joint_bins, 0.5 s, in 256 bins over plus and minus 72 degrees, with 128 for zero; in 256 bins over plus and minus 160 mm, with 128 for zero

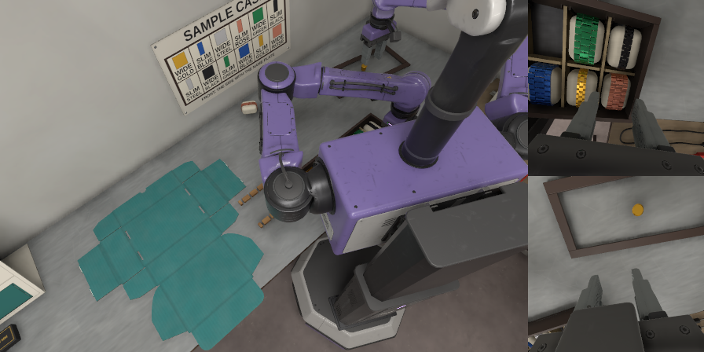R joints 119 33 59 82 -35 -96 55, 571 -186 146, 0 0 -100, 25 -97 0, 44. L joints 97 -4 86 107 -63 -95 -13, 289 -148 85, 10 -11 -99, 44 -88 15, 47. Torso joints 656. Base. Camera -203 307 846, 51 -3 -86, -23 -97 -10

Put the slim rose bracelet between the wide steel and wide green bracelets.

102 112 132 80 124 129 102 119 129 160 126 138 133 126 127 179 128 128 128 128
